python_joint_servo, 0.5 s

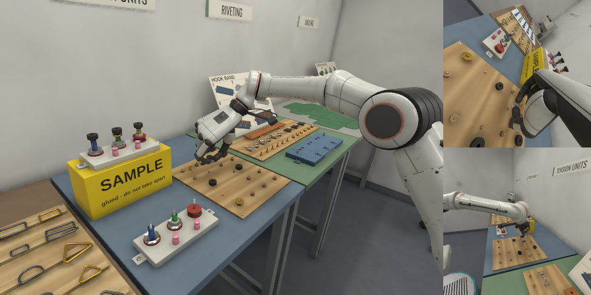R joints 36 37 62 14 90 -140, 701 -289 44, 26 -13 -96, 45 89 0, 3, tips 24 48 155, 26 81 157, 10 63 92, -14 60 82, -31 59 74. Torso joints 334. Camera 369 363 441, 37 -83 -42, -90 -43 5
arm.servo_j([0.625, 0.646, 1.076, 0.243, 1.575, -2.437])
arm.gripper.move(0.003)
arm.move_thumb(0.024, 0.048, 0.155)
arm.move_index(0.026, 0.081, 0.157)
arm.move_middle(0.010, 0.063, 0.092)
arm.move_ring(-0.014, 0.060, 0.082)
arm.move_little(-0.031, 0.059, 0.074)
torso.move(0.334)

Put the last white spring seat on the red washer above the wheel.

arm.servo_j([0.596, 0.523, 1.233, 0.307, 1.442, -2.246])
arm.gripper.move(0.000)
arm.move_thumb(0.025, 0.053, 0.153)
arm.move_index(0.027, 0.076, 0.155)
arm.move_middle(0.009, 0.063, 0.092)
arm.move_ring(-0.015, 0.060, 0.082)
arm.move_little(-0.030, 0.058, 0.075)
